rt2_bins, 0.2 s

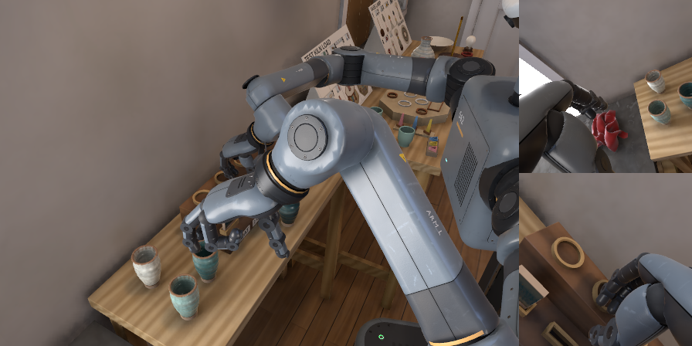R 600 -50 133, -4 -19 -98, 97 -23 1, 24, tips 16 27 124, 25 67 124, 6 67 125, -13 40 66. L 497 347 323, 0 0 -100, -100 0 0, 96, tips 17 13 122, 29 -106 123, 6 -107 125, -13 -40 67. Camera 386 708 723, 17 -78 -60, -98 -20 -2

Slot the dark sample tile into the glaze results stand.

0 122 91 129 128 126 127 191 128 128 128 128 128 128 128 128 128 128 128 128 128 128 128 128 128 128 0 128 128 128 128 128 128 128 128 128 128 128 128
